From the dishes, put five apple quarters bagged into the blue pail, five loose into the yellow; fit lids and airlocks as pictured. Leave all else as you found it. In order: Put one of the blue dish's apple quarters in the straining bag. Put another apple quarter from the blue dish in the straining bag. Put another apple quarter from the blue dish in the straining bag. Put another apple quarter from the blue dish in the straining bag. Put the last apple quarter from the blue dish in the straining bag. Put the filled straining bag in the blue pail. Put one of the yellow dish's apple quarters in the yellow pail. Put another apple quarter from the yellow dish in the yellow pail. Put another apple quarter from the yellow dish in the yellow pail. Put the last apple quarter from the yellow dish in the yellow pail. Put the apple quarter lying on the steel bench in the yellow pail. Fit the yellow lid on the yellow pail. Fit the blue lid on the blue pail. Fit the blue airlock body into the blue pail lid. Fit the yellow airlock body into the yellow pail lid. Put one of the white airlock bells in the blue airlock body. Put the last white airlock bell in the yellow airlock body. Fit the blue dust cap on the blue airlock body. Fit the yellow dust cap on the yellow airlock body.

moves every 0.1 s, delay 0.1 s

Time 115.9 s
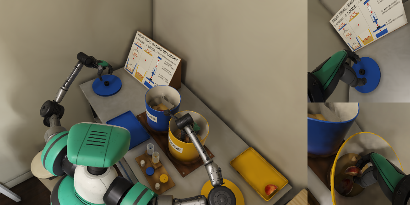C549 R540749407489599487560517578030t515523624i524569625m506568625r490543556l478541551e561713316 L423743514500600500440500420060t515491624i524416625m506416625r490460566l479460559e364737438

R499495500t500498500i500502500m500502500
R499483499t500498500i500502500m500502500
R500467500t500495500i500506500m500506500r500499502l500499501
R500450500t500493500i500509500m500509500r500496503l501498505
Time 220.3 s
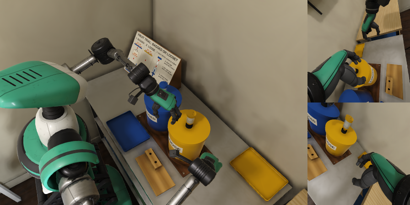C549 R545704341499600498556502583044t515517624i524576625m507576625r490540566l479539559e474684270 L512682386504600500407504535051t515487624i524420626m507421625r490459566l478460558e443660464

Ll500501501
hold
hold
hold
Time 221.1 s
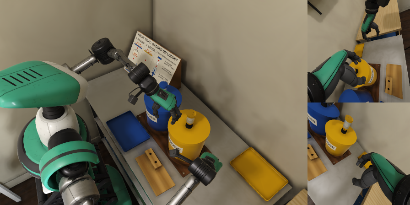C549 R545704341499600498556502583044t515517624i524576625m507576625r490540566l479539559e474684270 L512682386504600500407503535051t515487624i524420626m507421625r490459566l478461560e443660464

hold
hold
hold
hold
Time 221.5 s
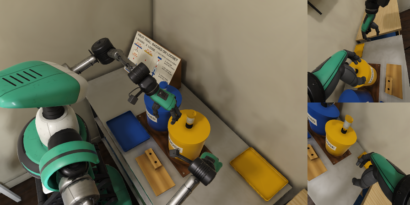C549 R545704341499600498556502583044t515517624i524576625m507576625r490540566l479539559e474684270 L512682386504600500407503535051t515487624i524420626m507421625r490459566l478461560e443660464

hold
hold
hold
hold
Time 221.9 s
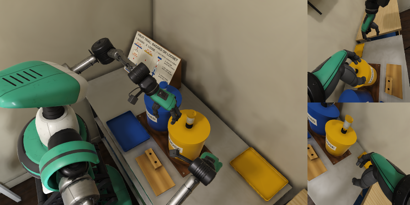C549 R545704341499600498556502583044t515517624i524576625m507576625r490540566l479539559e474684270 L512682386504600500407503535051t515487624i524420626m507421625r490459566l478461560e443660464

done
